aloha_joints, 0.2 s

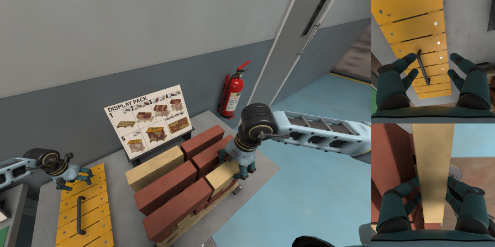R joints 87 64 -84 138 -88 94 45, 328 -186 358, 0 -1 -100, -87 -49 1, 43, tips 18 -29 130, 19 30 131, -19 30 131, -19 -29 131. L joints 87 83 -119 95 -93 59 -64, 386 478 167, -1 0 -100, 25 -97 0, 62, tips 19 39 131, 19 -39 131, -19 -39 131, -19 39 131. Torso joints 757. Base. Camera 136 -5 779, 70 -5 -71, -7 -100 0
[1.519, 1.457, -2.071, 1.652, -1.622, 1.023, -1.113, 0.55, 0.019, 0.039, 0.131, 0.019, -0.039, 0.131, -0.019, -0.039, 0.131, -0.019, 0.039, 0.131, 1.521, 1.116, -1.462, 2.415, -1.540, 1.634, 0.786, 0.38, 0.018, -0.029, 0.130, 0.019, 0.030, 0.131, -0.019, 0.030, 0.131, -0.019, -0.029, 0.131, 0.757, 0.000, 0.000, 0.000]

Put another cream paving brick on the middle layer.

[1.413, 1.382, -2.106, 1.499, -1.554, 0.874, -1.124, 0.55, 0.019, 0.039, 0.131, 0.019, -0.039, 0.131, -0.019, -0.039, 0.131, -0.019, 0.039, 0.131, 1.511, 1.113, -1.467, 2.418, -1.554, 1.623, 0.790, 0.25, 0.018, 0.001, 0.118, 0.019, -0.015, 0.108, -0.019, -0.015, 0.108, -0.019, 0.015, 0.108, 0.758, 0.000, 0.000, 0.000]
